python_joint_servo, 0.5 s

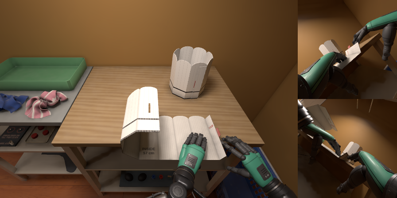R joints -24 18 19 98 132 -47 -112, 405 -297 782, 70 39 -59, 52 29 81, 96, tips 15 -12 123, 20 103 125, 4 106 126, -13 107 122, -28 105 102. L joints 24 7 -73 86 119 41 -94, 424 -194 771, 59 -34 -73, -64 37 -68, 96, tips 15 12 123, 21 -105 124, 4 -107 125, -13 -107 122, -28 -104 102. Torso joints 258. Base. Head 0 36. Camera 135 0 1318, 74 0 -67, 0 -100 0
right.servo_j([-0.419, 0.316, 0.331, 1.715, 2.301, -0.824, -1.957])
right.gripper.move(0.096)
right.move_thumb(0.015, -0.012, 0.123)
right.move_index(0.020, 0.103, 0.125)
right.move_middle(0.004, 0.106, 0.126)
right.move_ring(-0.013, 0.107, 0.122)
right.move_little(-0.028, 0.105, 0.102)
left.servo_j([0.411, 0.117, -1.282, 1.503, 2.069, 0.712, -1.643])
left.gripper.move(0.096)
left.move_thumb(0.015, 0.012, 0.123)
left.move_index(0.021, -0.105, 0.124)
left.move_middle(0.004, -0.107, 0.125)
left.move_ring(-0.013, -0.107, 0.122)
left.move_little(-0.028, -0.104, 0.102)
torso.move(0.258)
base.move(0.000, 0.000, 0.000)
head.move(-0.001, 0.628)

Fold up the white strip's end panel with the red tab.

right.servo_j([-0.385, 0.323, 0.307, 1.718, 2.277, -0.781, -1.937])
right.move_index(0.022, 0.109, 0.123)
left.servo_j([0.411, 0.117, -1.282, 1.496, 2.088, 0.709, -1.655])
left.gripper.move(0.088)
left.move_thumb(0.015, 0.013, 0.123)
left.move_index(0.021, -0.094, 0.126)
left.move_middle(0.005, -0.100, 0.127)
